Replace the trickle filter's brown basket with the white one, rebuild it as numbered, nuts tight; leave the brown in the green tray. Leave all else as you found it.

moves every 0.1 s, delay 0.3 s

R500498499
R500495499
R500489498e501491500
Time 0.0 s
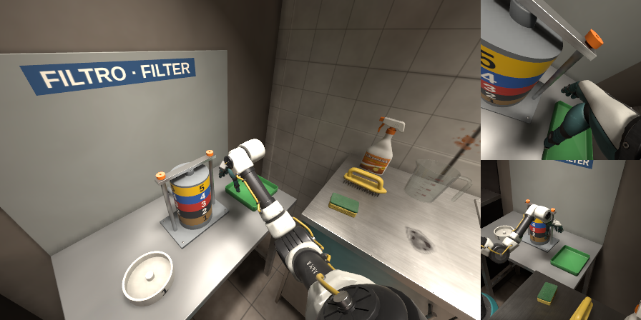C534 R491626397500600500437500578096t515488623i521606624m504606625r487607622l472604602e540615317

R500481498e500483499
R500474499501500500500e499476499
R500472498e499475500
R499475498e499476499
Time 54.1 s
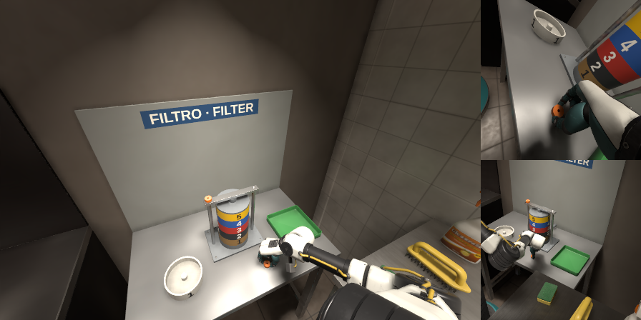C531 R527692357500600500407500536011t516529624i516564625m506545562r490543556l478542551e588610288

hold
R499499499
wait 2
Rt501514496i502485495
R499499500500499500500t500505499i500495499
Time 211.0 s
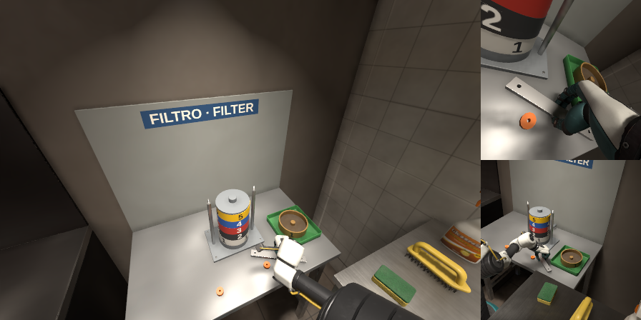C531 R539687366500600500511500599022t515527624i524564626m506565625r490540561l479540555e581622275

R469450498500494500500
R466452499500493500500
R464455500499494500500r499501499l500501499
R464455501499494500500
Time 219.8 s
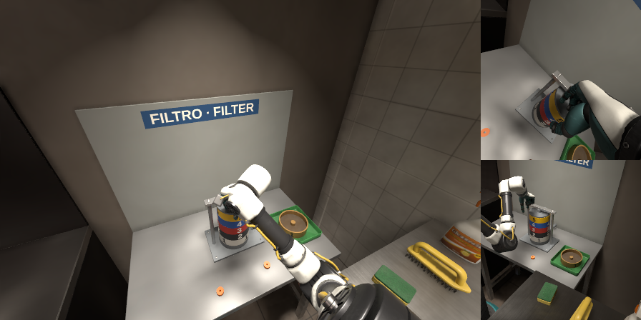C531 R491627362501600501438500578028t515517625i515575626m506544574r490540566l479539559e556625301

R520547493500489500500t500499500i500503500m500500501r500500501l500500501
R524546497500489500500i499507501r500500501l500500501
R527543499500489500500t500496501m500500501
R532541500500489500500
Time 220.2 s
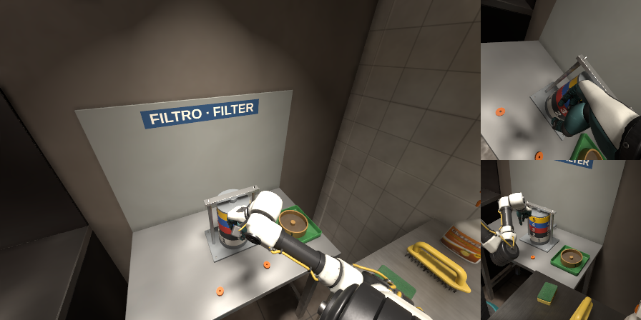C531 R499647355501600500426501567018t515523624i516569625m506543573r490540566l479539559e579616293

R535539501500488501500
R536538502500487501500
R533538502500487500500
R528538502501489500500
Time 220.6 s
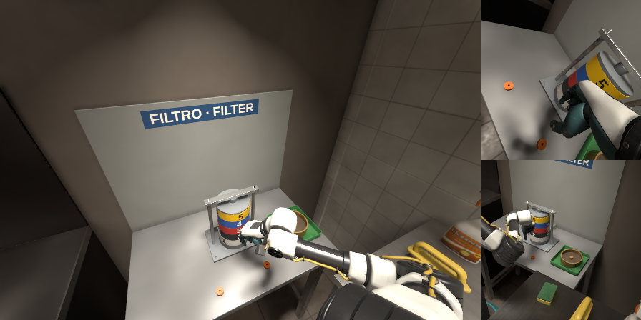C531 R512665355501600500416501554024t515519625i515574625m506544574r490540566l479539560e594599294

R522535502501491500500
R513526501500493500500
R505517500
R501508499
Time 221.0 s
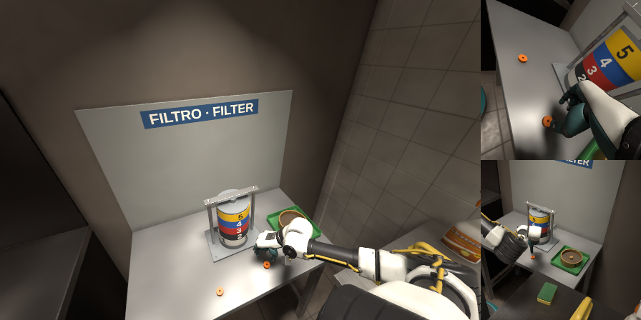C531 R525682356500600500408500539024t515519625i515574625m506544574r490540566l479539560e594599292

hold
hold
hold
hold
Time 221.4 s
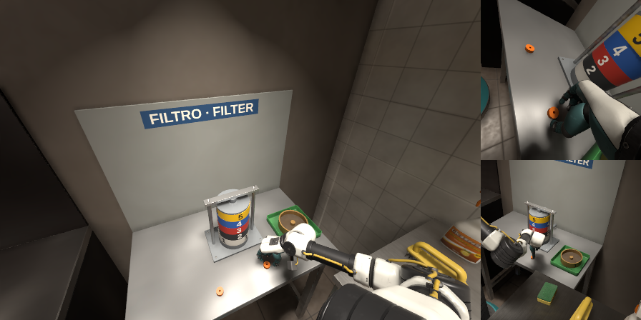C531 R527687356500600500407500537024t515519625i515574625m506544574r490540566l479539560e592604290

hold
hold
R498499501
R498499502
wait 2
R499499499
R499504500
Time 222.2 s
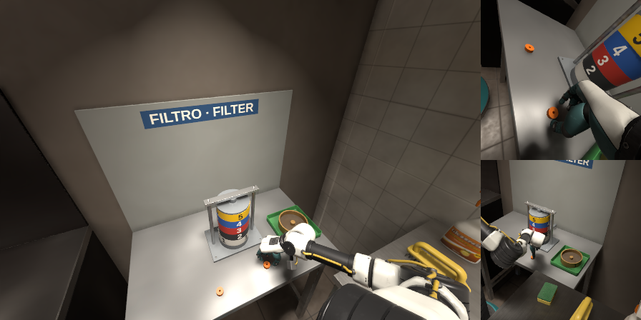C531 R527687357500600500407500536024t515519625i515574625m506544574r490540566l479539560e591604291

R499510500
R498512500
R498510499t500508500i500494500
R499506499t500514500i500488500
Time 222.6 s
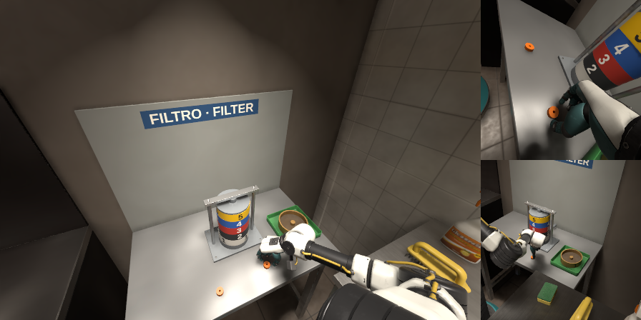C531 R527689357500600500407500537024t515519625i515574625m506544574r490540566l479539560e590607289

R499503500t500512500i501488500
Rt500506499i500494499m500500499
Rt501512496i502489496m500500497r500500497l500500498
Rt502520493i503483494l501500497
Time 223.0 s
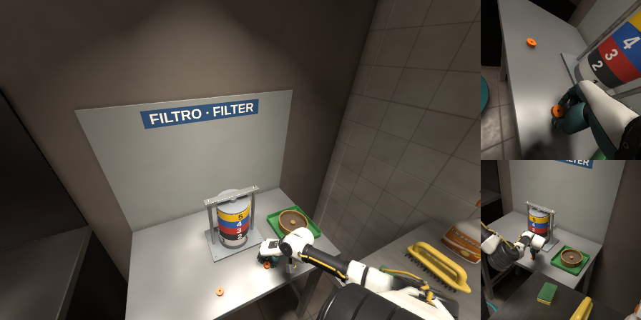C531 R527693357500600500407500536011t515528625i515566626m506543574r490540566l479539560e587611288

Rt502520493i503482494m500500497r500500497
R499497500t502520494i503481494m500500497r500500497l501501497
R499492499m500500497r500500497
R498484500500499500500m500500497r500500497l500500498
R498472505500495500500m500500497r500500497l500500498
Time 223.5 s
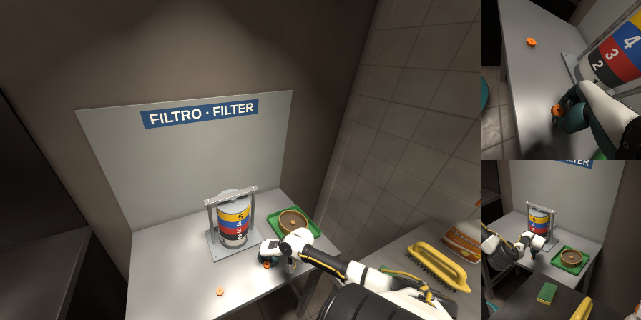C531 R527693357500600500407500537009t515530624i516565625m506544571r490540563l479539557e587611288

R498461511500492500500
R497454517500488500500m500500497r500501498l500501498
R496452522500485500500
R495453526500484500500
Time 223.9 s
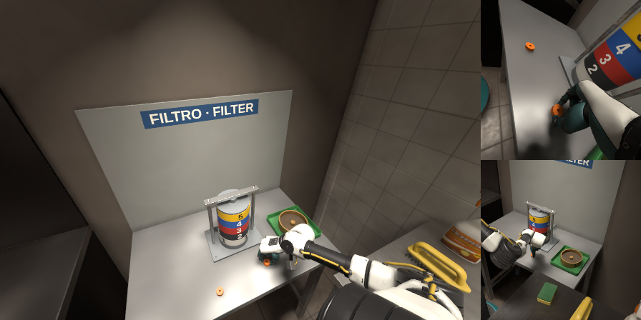C531 R527684358500600500405500532009t515530624i517565625m506544567r491540559l479540554e592600295

R495453528500483500500m500501498r499501499l500501499
R494452527499485500500
R494451523499488500500
R493451519500491500500r500501499l500500499
